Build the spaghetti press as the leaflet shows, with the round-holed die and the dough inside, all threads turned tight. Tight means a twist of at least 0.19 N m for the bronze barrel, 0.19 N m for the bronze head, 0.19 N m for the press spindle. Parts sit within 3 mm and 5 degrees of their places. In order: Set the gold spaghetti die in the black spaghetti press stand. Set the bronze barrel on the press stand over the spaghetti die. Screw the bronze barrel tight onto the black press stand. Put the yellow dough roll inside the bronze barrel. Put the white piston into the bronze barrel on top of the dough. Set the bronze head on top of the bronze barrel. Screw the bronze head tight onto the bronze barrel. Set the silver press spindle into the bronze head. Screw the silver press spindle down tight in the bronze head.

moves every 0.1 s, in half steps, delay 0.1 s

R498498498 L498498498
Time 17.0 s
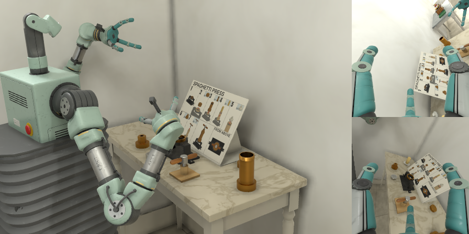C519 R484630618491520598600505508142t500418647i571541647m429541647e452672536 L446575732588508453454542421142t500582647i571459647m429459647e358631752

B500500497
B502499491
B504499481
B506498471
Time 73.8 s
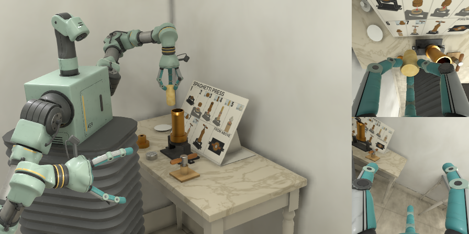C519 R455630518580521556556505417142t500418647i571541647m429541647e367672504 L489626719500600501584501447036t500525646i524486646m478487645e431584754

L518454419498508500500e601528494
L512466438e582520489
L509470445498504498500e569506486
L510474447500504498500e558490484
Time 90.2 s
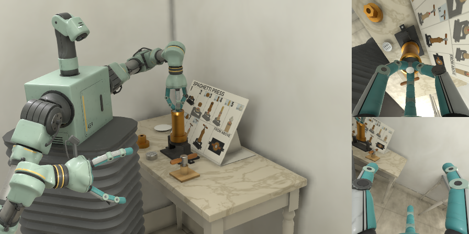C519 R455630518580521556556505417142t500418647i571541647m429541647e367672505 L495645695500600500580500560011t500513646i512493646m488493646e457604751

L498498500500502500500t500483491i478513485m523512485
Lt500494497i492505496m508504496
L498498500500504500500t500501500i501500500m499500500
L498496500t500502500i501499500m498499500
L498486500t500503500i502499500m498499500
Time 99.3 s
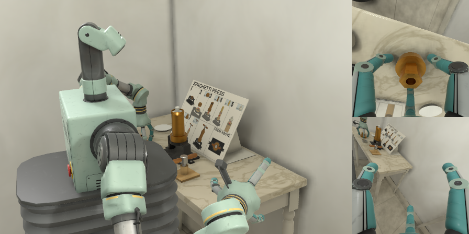C519 R538630488532521592594505466142t500418647i571541647m429541647e475672425 L451696725500600500403500523082t500549647i542475646m457476647e410604678

L500496498
hold
hold
Lt500492500i493504500m507504500
Lt500488500i490506500m511506500
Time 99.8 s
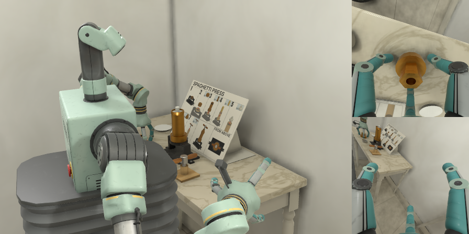C519 R538630488532521592594505466142t500418647i571541647m429541647e475672425 L451696725500600500403500524079t500547647i541476646m458476647e410604678

Lt500488500i490506500
Lt500496499i495503499m505503499
Lt500488497i486508496m515509496
Lt500478493i474515490m527516489
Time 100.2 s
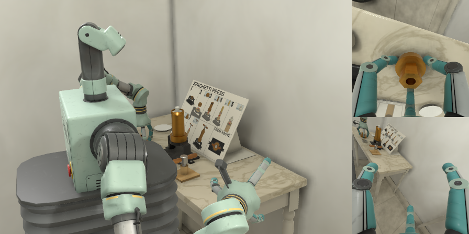C519 R538630488532521592594505466142t500418647i571541647m429541647e475672425 L451696725500600500403500523061t500539646i533481646m466481646e410604678

L499486496t500475491i471517487m531518486
L499470496t500476492i473516488m529517487
L505444495500498500500t500478493i475515490m526516489
L514418489500496500500t500480494i476514491m525515490
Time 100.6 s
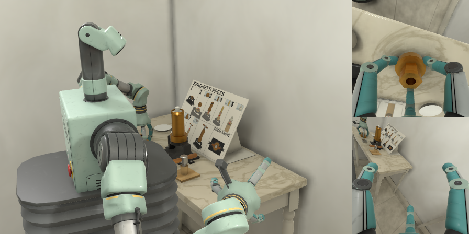C519 R538630488532521592594505466142t500418647i571541647m429541647e475672425 L451694725500600500403500523060t500538646i532481646m467481646e407606678

L529394482500494500500t500481494i477514491m524515490
L540380476500490500500m523515491
L551374471502488500500i478513491
L558374466500486500500i478513492m522515491
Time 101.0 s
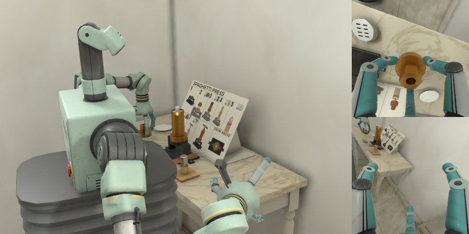C519 R538630488532521592594505466142t500418647i571541647m429541647e475672425 L457677722500600500402500519060t500538646i533481646m467481646e404609677

L564376462500484500500t500482494
L567378460500484500500
L569382459500482500500
L571384457500482500500
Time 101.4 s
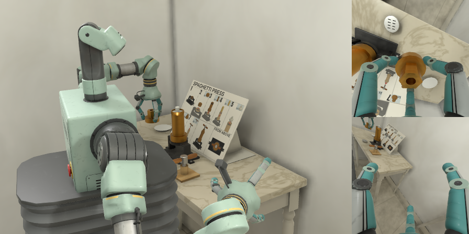C519 R538630488532521592594505466142t500418647i571541647m429541647e475672425 L468658716500600500401500510060t500538646i532481646m467481646e409599678

L573386457500482500500e557416501
L577388456500484500500t500480494i477514491m523515491
L581392455500486500500
L584394452500486500500
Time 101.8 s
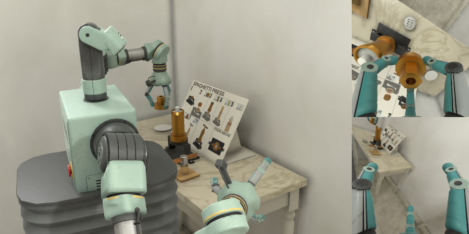C519 R538630488532521592594505466142t500418647i571541647m429541647e475672425 L480641710499600500400499501060t500538646i532481646m467481646e418586678

L582410453500488500500
L577434456500490498500
L560464465
L536488478500496498500
